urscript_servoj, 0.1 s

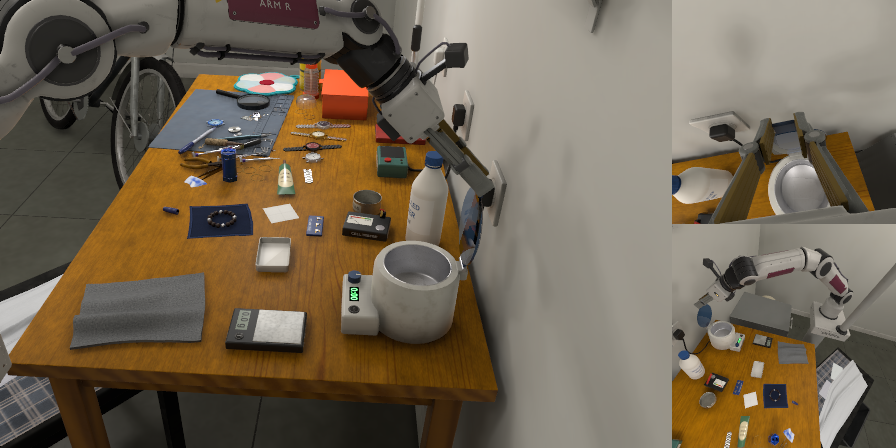R joints -36 55 47 -36 45 54, 767 401 270, 71 0 -71, 0 -100 0, 27. Camera 579 -344 669, -1 83 -55, 100 4 4
servoj([-0.6285, 0.9631, 0.8185, -0.6252, 0.7852, 0.9472])
rq_move(206)

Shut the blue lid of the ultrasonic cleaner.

servoj([-0.6358, 0.9348, 0.8784, -0.6487, 0.7639, 0.9822])
rq_move(213)
